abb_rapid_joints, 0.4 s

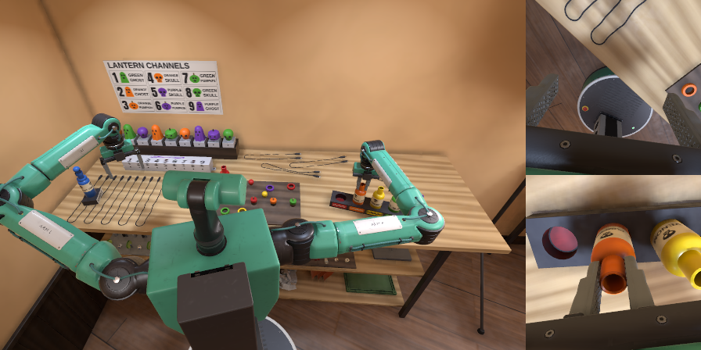R joints 82 99 -77 97 -88 95 -156, 398 -675 128, -1 1 -100, -43 -90 0, 24. L joints 126 52 -107 98 -66 99 -118, 558 308 303, 0 0 -100, 29 -96 0, 110. Torso joints 553. Base. Camera -415 -48 1010, 74 -15 -65, -22 -97 -2
T_ROB_R: MoveAbsJ [82.2,98.9,-76.9,97.5,-87.8,95.4,-155.8], vmax, fine, tool0;
T_ROB_R: g_MoveTo 23.9;
T_ROB_L: MoveAbsJ [126.4,52.0,-106.6,98.1,-66.4,99.2,-118.0], vmax, fine, tool0;
T_ROB_L: g_MoveTo 110.0;
Set_torso [553.0];
Set_base [0.0,0.0,0.0];

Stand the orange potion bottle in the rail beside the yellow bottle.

T_ROB_R: MoveAbsJ [82.2,98.8,-76.9,97.5,-87.8,95.4,-155.7], vmax, fine, tool0;
T_ROB_R: g_MoveTo 37.9;
Set_base [-0.1,0.0,0.0];
